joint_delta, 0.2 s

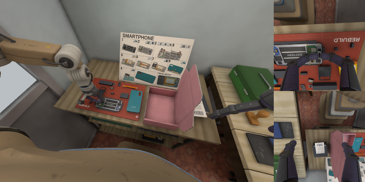R joints 148 39 -107 137 -70 43 99, 254 -239 276, 0 0 -100, 0 100 0, 126, tips 0 -74 146, 0 74 147. L joints 97 50 -115 118 -70 -7 67, 324 323 25, 1 0 -100, -3 100 0, 2, tips 0 10 130, 0 -9 131. Torso joints 482. Base. Camera 93 19 542, 58 15 -80, 25 -97 0

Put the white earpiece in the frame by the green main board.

L485497497490511489487498t500496497i500507496 B500500500
